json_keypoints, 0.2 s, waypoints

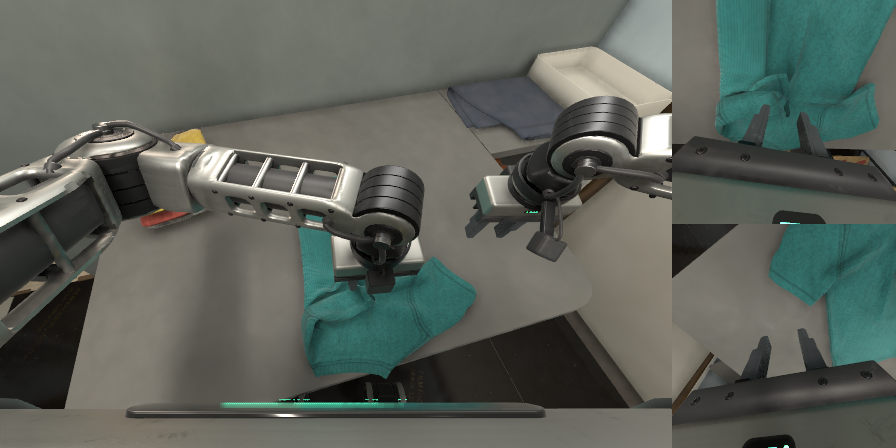R 358 -248 892, 14 0 -99, -1 100 0, 39. L 283 -52 858, 5 -1 -100, 9 -100 1, 39. Base. Head 0 56. Camera 111 0 1277, 56 0 -83, 0 -100 0
{"right": {"points": [341.2, -247.3, 1011.2, 357.9, -277.1, 892.4, 357.6, -218.5, 892.2]}, "left": {"points": [276.6, -50.8, 978.2, 285.2, -81.0, 858.7, 279.9, -22.3, 858.0]}, "base": [0.0, 0.0, 0.000], "head": [-0.001, 0.980]}

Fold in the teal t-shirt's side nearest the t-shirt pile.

{"left": {"points": [271.8, -40.0, 978.3, 279.9, -72.6, 858.4, 273.4, -6.9, 858.3]}, "head": [-0.001, 0.978]}
